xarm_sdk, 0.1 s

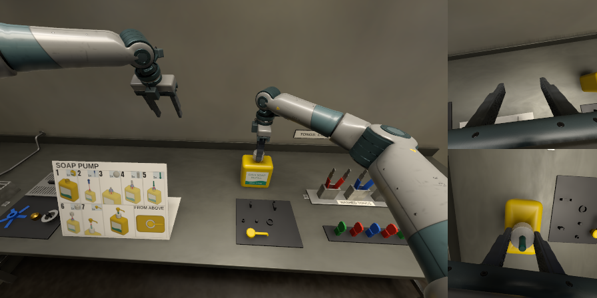R 720 -127 191, 0 0 -100, -100 10 0, 46. L 733 245 377, 42 0 -91, -1 -100 0, 75. Base. Camera 144 5 681, 78 3 -63, 4 -100 0
right.set_servo_cartesian([719.9, -127.1, 190.6, -179.9, 0.1, -95.7])
right.set_gripper_position(306)
left.set_servo_cartesian([733.1, 244.7, 377.0, 180.0, -25.1, -0.4])
left.set_gripper_position(496)
base.move(0.0, 0.0, 0.0)

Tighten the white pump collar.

right.set_servo_cartesian([719.3, -127.4, 190.6, -179.9, 0.0, -129.2])
right.set_gripper_position(259)
left.set_servo_cartesian([732.8, 244.5, 377.1, 180.1, -25.1, -0.5])
base.move(0.0, -0.1, 0.0)
